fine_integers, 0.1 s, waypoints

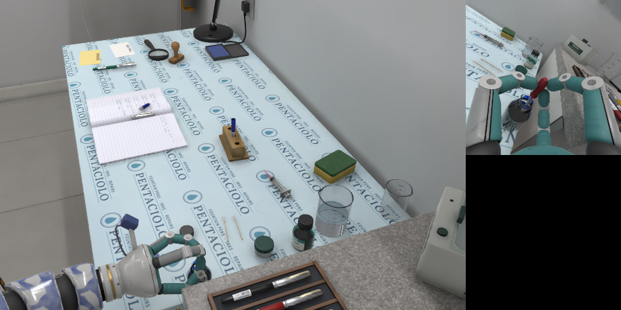R 475 9 112, 94 34 -6, 34 -94 3, 13, tips 0 -18 132, 12 7 131, -10 7 132. Camera 484 -490 723, 7 79 -62, 100 -8 0
47458,916,11205,-20988,-4052,-19960,1304,0,-1803,13209,1168,730,13143,-973,662,13160

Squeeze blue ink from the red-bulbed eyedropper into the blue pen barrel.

47477,1160,16283,-20987,-4056,-19962,1183,0,-1662,13096,1202,663,13131,-977,578,13156
